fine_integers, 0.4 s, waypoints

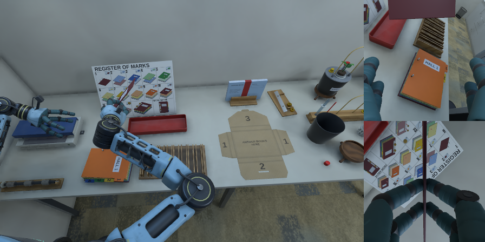R 587 -120 322, 86 23 -46, 16 73 66, 0, tips 18 -5 130, 19 6 130, -19 6 131, -19 -6 130. L 553 117 240, -1 -87 -49, -87 -24 43, 112, tips 19 66 131, 19 -66 131, -19 -66 131, -19 66 131. Base. Camera 106 -427 909, 58 6 -81, 6 -100 -3
58703,-12036,32206,6082,20337,6757,0,1849,-537,13021,1857,646,13049,-1857,615,13085,-1857,-579,13034,55251,11699,24024,18535,-10852,6237,11170,1855,6610,13104,1857,-6609,13103,-1857,-6608,13104,-1857,6613,13102,0,0,0

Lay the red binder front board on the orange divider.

54116,-5874,27174,9132,16820,9571,0,1848,2446,10839,1857,-3448,9253,-1857,-3646,9200,-1857,3394,9360,55260,11748,24013,18533,-10851,6241,11170,1855,6610,13104,1857,-6609,13103,-1857,-6608,13104,-1857,6613,13102,13,-18,-1
